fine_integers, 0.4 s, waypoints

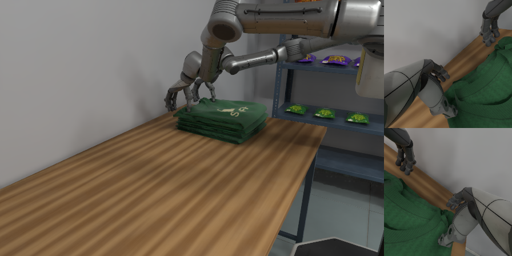R 782 -136 84, -8 0 -100, 100 0 -8, 79, tips 11 2 134, 25 97 135, 7 97 135, -12 98 131. L 794 50 83, -8 1 -100, -99 14 8, 77, tips 11 -4 134, 25 -97 135, 7 -98 135, -12 -98 132. Base. Camera 103 1099 475, 48 -80 -36, -86 -52 0
78200,-13551,8425,-21793,-21859,854,7914,1066,202,13370,2451,9749,13546,700,9723,13526,-1161,9840,13124,79378,5023,8338,20289,-23281,-909,7700,1104,-427,13357,2492,-9743,13544,658,-9752,13542,-1177,-9818,13159,0,0,0

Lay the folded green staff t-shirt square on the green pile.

78095,-13604,10165,-21880,-21942,637,7086,1102,1025,13373,2450,9334,13545,648,9402,13527,-1158,9348,13124,79260,5044,10181,20363,-23385,-643,7416,1102,-625,13364,2491,-9537,13544,658,-9548,13543,-1177,-9719,13159,23,2,0
